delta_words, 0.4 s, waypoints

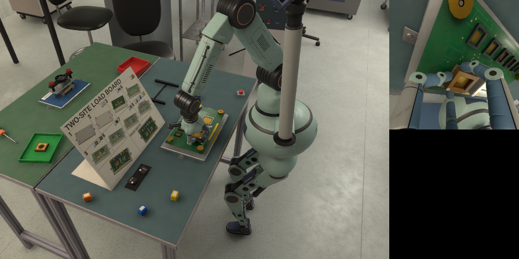R 10 941 956, 13 96 25, 37 -28 89, 33, tips 0 -12 139, 29 4 144, -32 7 144. Base. Camera 987, 0 68 73, 100 -1 0

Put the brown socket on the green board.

R down 5 close 15t500505497i456494474m544489474
